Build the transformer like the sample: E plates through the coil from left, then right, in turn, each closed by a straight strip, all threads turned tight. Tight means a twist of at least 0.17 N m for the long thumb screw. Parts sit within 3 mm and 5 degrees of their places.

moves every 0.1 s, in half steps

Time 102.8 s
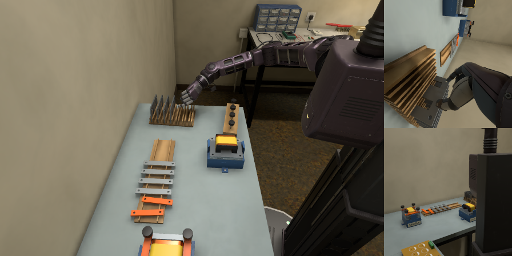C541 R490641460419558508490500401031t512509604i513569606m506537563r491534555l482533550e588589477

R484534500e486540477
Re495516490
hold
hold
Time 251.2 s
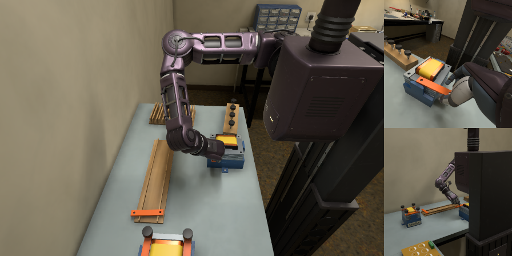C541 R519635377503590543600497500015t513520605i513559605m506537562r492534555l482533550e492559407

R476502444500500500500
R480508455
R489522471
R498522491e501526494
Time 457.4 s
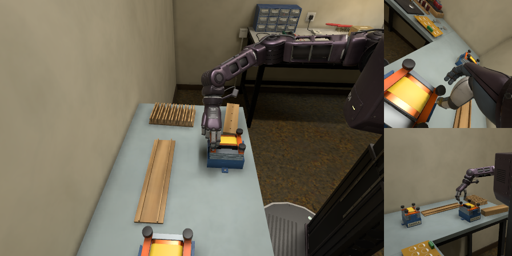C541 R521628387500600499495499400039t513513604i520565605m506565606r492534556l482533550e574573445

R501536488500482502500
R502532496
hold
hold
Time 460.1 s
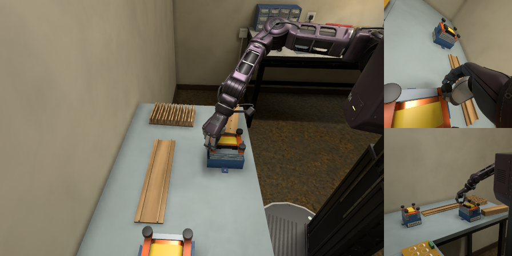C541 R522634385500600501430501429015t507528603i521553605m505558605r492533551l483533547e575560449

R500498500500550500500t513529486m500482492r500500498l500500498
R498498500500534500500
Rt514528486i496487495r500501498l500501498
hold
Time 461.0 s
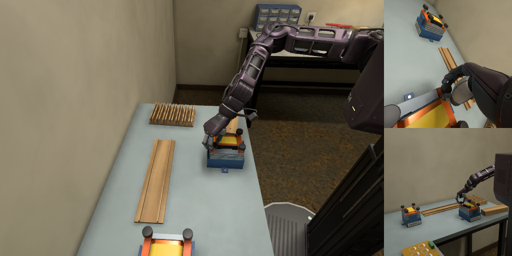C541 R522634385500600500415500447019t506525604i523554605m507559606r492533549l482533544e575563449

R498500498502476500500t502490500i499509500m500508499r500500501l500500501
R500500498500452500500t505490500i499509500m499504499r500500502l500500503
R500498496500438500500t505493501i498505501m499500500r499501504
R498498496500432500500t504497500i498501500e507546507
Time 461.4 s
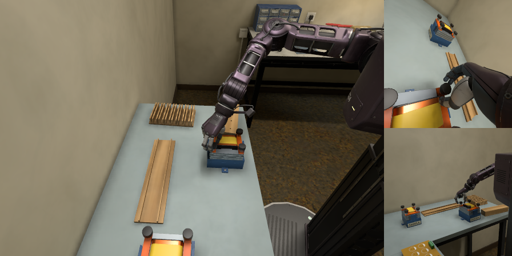C541 R521634385501600501432501427035t510516604i521563605m506564605r492533551l482533547e575561449

R500498496500430500500t502500500i499499500r500500502l500500501e511586507
R502502502500424500500t501506500i500495500m499495500r500500503l500500503e509594493
R502502504500414500500t501505501m499495500
R504500502500412500500i500495500m500495500
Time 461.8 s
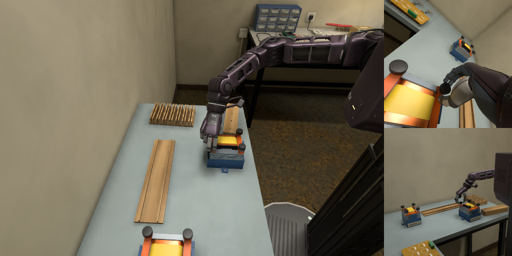C541 R521634386501600501477501403028t512519604i520559605m505559605r492534555l482533550e576577447

R504498498498440500500t500504500i500494500m500495500
Rt500505500m500495500
R502498502500494502500t500505500i500494500m500500499l501500500
R502500502502504502500t500500499i499498500m500499500
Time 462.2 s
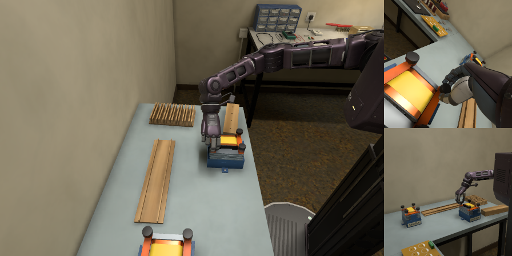C541 R521634385501600500503500400020t513522605i521555606m505556606r492534556l482533550e574579441

R502500502502522502500t501512496i498493497m500492497r500500499l501500499
R502500500500540500500t502523491i498486495m499485494r500500497l500500498
R502498502500548500500t504530487i498483493m499483492e514484541
R502498502500552500500i497484494l500500498
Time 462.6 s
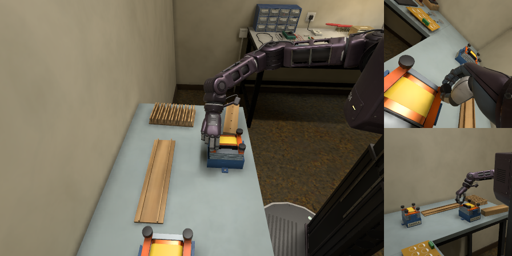C541 R522634386500600500482500402016t510525604i521553605m505555605r492534553l482533548e576578446

R502498500500552502500m500483492r500500498l501500498
R502498500500552502500t508528487r500500498
R500498502500554502500t510529487m499482492r500500498l501500498
R500498502500554500500e499456510
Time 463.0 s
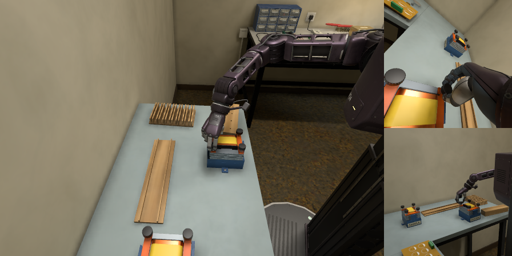C541 R522634385500600500450500413015t505526603i520551605m506556605r492534551l483533546e577573451

R500498502500554500500t515528487m498481491r500500498l500500498
R500498502500552500500
R500498502500554500500
R500498502500550502500t516528487m499480491r500501498l500501499
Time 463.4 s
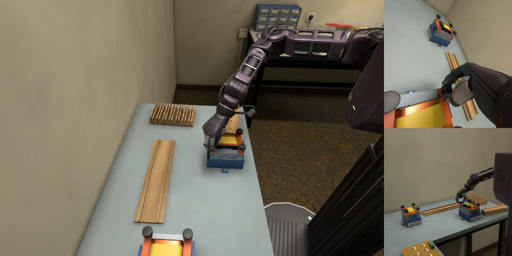C541 R522634385501600500424501435015t505526603i520551605m506557605r492534549l482533544e577568452

R500498504500534502500
Rt518529487l500501499
hold
hold
R500498502t513521492i498490496m497484493r500501500
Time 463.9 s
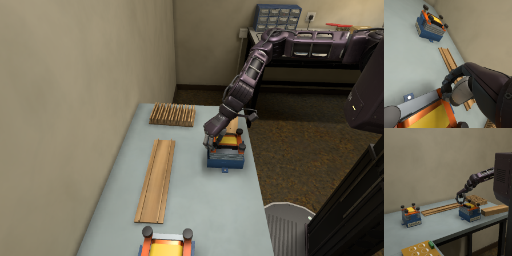C541 R522634385500600500416500447016t508526603i521551605m508557606r492535548l482534543e577569451

R498498502t504506499i499497499m499495499r500501500
R496498502t499499500i500501500m500501500r500499500
R496496500r500499500
R498484500t500498500i499502500m500503500
R498470500t500496500i499504500m500504500
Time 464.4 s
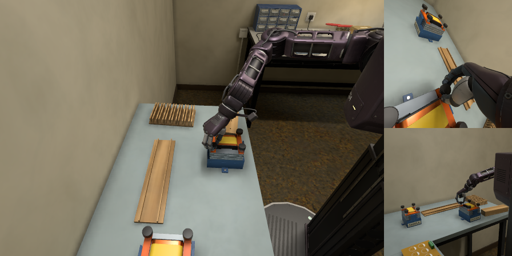C541 R521633385500600500415500447021t507523604i521554605m508558606r492534548l482534543e577569451

R500464498t503489500i500511500m499507500r500500502l500498502
R502466498t504491500i500510500m498505499r500501504l500499504
R504478496t504495500i500506500r500500504
Rt503499500l500500502
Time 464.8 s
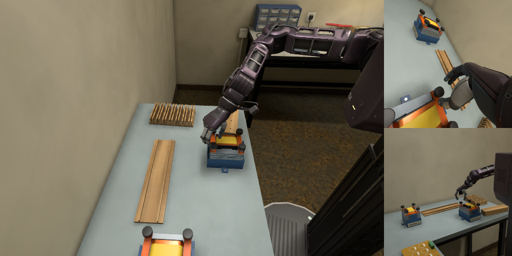C541 R521627385500600500415500447038t510514604i521564605m506565605r492535551l482533546e577565452

R502498498m499500500r499500502l500500501
Rl500500501
Rr500500502l500500501
R508500497500490500500i499501500m500501500l500500501
R522500496500474500500r500500502l500500501
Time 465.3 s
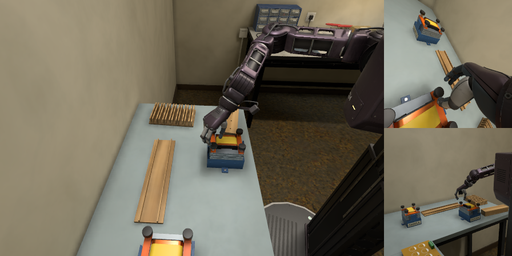C541 R522627385500600500416500446039t512514604i520565605m505565605r492534554l482533548e577565452

R538500496500456500500l501500501
R550500497502442500500
R556500496502436500500l501500501
R558500494500434500500
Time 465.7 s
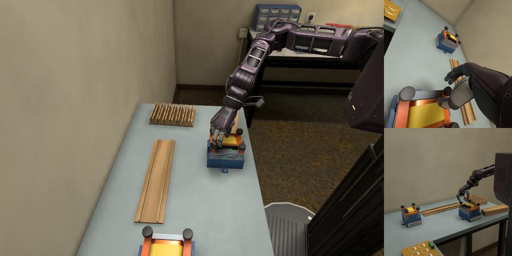C541 R530627385500600501440501420039t512514604i520565605m505566605r492534555l482533549e579563456

R557500492500432498500
R558500494500430498500
R556502494500434500500
R550506495500442500500e504520504
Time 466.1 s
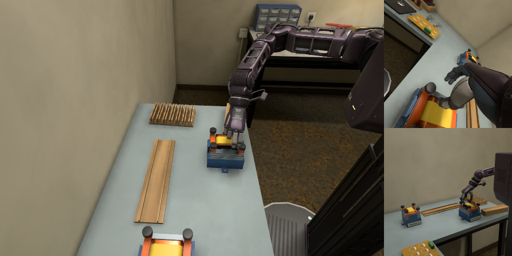C541 R540627384500600500476500403039t512514604i520565605m505566605r492534555l482533550e581567459

R536516496500456500500
R520532496500474500500
R510536497
R504522498
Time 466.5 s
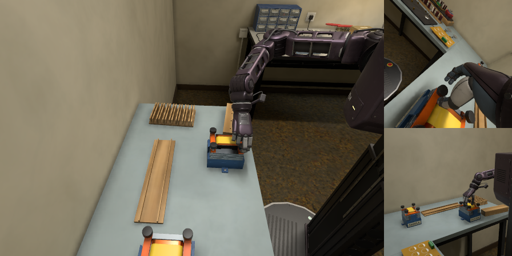C541 R546632384500600500502500400039t512514604i520565605m505566605r492534555l482533550e581572458

R502506498502500500500
hold
hold
R500500498500500500500
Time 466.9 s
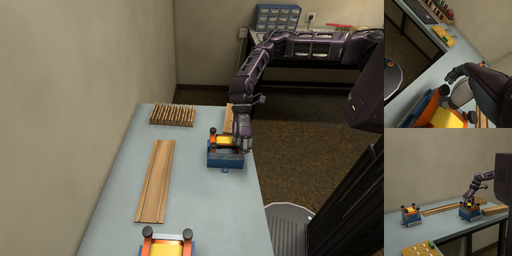C541 R546633384500600501503501400039t512514604i520565605m505566605r492534555l482533550e581572458

hold
hold
hold
R500502500t501504500i500495500m500495500
R500504502
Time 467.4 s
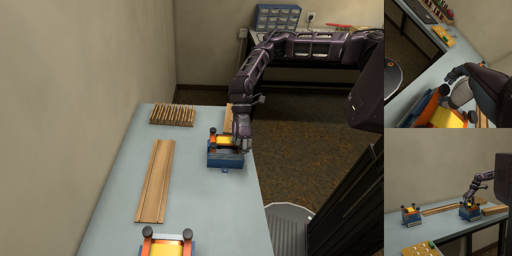C541 R546633384500600500503500400035t512515604i520563605m505563605r492534555l482533550e581572458

R500504504t500504500m500495500
R500502502t500504500i500496500m500495500
R500500500i500496500m500495500
Rt500503500i500496500m500495500
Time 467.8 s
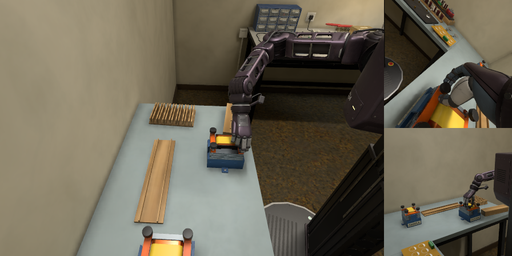C541 R546634385500600500502500400027t513519604i520559605m505559605r492534555l482533550e581573458

Rt500503500i500501500m500501500
R500500500500502500500t500503501m500501500
R502500500500518500500t500503501
R502500498500538500500t500504500
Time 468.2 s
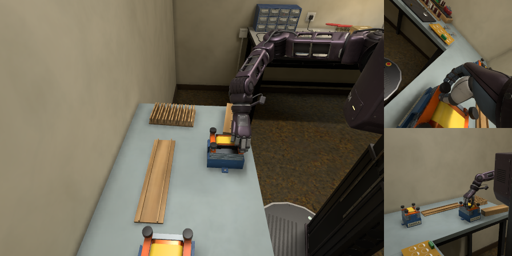C541 R546634385500600500495500400024t513523605i520560605m505559606r492534555l482533550e582573459

R504500498500550500500t500505500
R504500498500552500500t500505500
R504498498500550500500t500505500e503468510
R504498496500550500500t501510497i500494499m500493498r500500499
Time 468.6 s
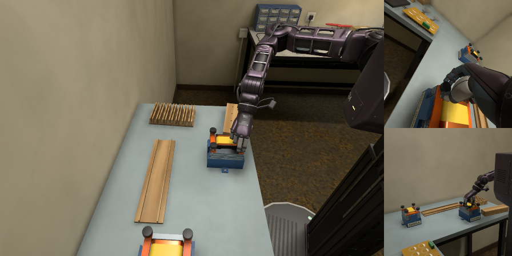C541 R546634385500600501462500408020t512527605i520560605m505559606r492534555l482533550e583567461

R504498496500552500500t503521491i499488497m499487495r500500497l500500498
R504500496500552500500t506530485i498483495m499483493
R502498496500552500500i498485495l500500498
R502498496500552500500t508530485i498485495m500483493r500500498l501500498
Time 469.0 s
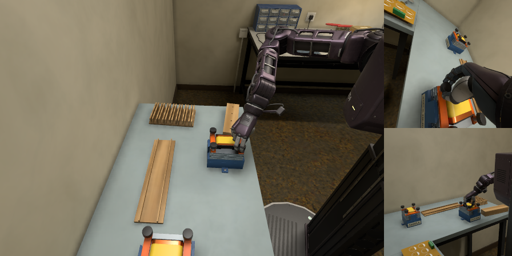C541 R547634385501600500433501426016t507529604i521557605m505558605r492534553l482533547e584571462

R500498496500552502500t510529485r500500498
R500498496500550502500t512529485i497486496r500500498l500500498
R500496498500534500500t514530485r500500498l500500498
R500496500500516500500
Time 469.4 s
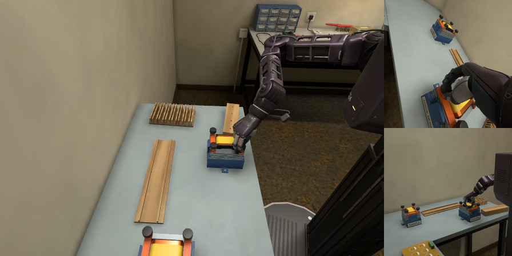C541 R547634384500600500415500447014t504529603i521555605m507558605r492534550l482533545e585578461

Rt518530485m497482492r500500498l500501498
hold
R500498498t518530484r500501498
hold
Rt519531483i496486495m499484493l500501499
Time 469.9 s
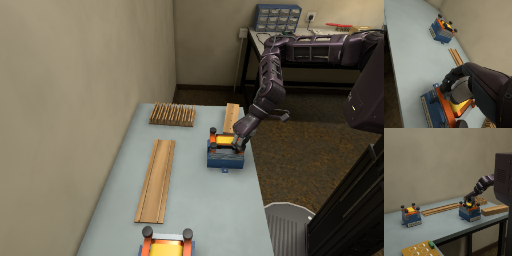C541 R547634384500600500415500447014t506529603i521556605m505556605r492535548l482534543e585578461

Rt511517494i498493498m499492497
R500498496t499500500i500499500m500499500r500499501l500500501
R497498494t499498500i500502500m500502500l500499501
Rt500496500i500504500m500504500
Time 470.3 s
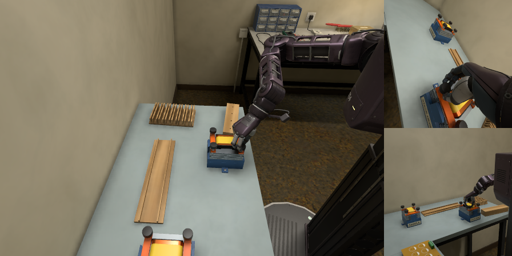C541 R546634384500600500415500448018t504526604i521557605m505557605r492534548l482535544e585578461

R499500494500480500500t503489500i500509500m500509500r500500501l500500501
R502502496500442498500t506488500i499506500m500505500r500500503l500500502
R502500498500418498500t507491500i499502500m500502500r500499503l500499503
R500498500500418500500t505498500i499499500m500499500r500499503e481414492
